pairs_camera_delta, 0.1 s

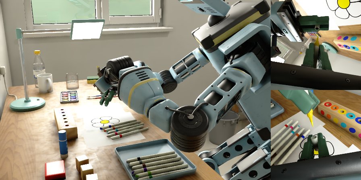R -126 50 1139, -33 72 -61, -94 -22 25, 10. L -130 -11 1092, -39 29 87, -63 60 -49, 11. Base. Camera 461, -1 -96 -29

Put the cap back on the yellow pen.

R: position x=+0 y=+1 z=+0 rotation rx=+0.0 ry=+0.0 rz=+0.1 grip=-10 | L: position x=+3 y=+3 z=+5 rotation rx=-0.1 ry=+0.0 rz=+0.1 grip=-11 | base forward=+0 left=+0 turn_left=+0.0
